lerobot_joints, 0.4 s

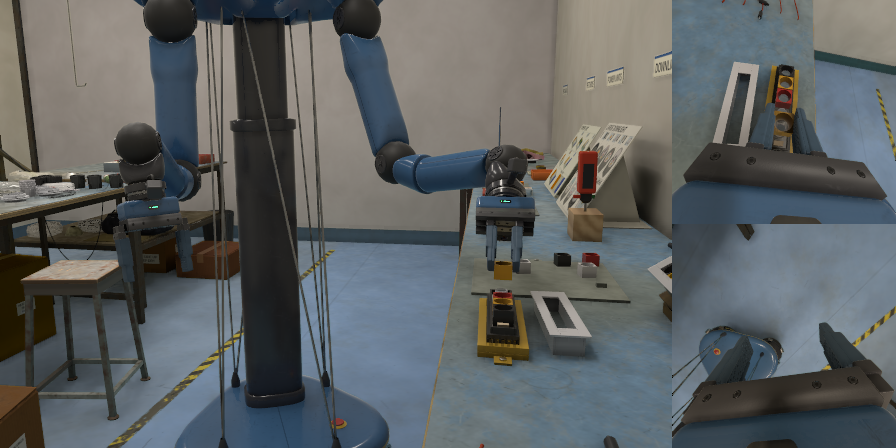R joints 10 0 115 8 -103 147, 463 -254 68, 21 9 -97, 42 -91 1, 94. L joints 20 18 81 41 -66 125, 670 293 91, 69 -38 -62, -48 -87 0, 27. Torso joints 651. Base. Camera 1495 -169 330, -96 22 -19, 23 97 -2
{"right_j1.pos": 10.0, "right_j2.pos": -0.1, "right_j3.pos": 114.8, "right_j4.pos": 7.5, "right_j5.pos": -103.3, "right_j6.pos": 147.5, "right_grip.pos": 100, "left_j1.pos": 20.4, "left_j2.pos": 17.9, "left_j3.pos": 81.4, "left_j4.pos": 40.9, "left_j5.pos": -66.1, "left_j6.pos": 125.1, "left_grip.pos": 29, "t1.pos": 650.9, "forward.pos": 0.0, "left.pos": 0.0, "turn_left.pos": 0.0}

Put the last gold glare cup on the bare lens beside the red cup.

{"right_j1.pos": 10.0, "right_j2.pos": -0.1, "right_j3.pos": 114.8, "right_j4.pos": 7.6, "right_j5.pos": -103.3, "right_j6.pos": 147.4, "right_grip.pos": 100, "left_j1.pos": 17.5, "left_j2.pos": 20.6, "left_j3.pos": 75.4, "left_j4.pos": 39.8, "left_j5.pos": -61.1, "left_j6.pos": 126.0, "left_grip.pos": 25, "t1.pos": 650.9, "forward.pos": 0.1, "left.pos": -0.1, "turn_left.pos": 0.0}
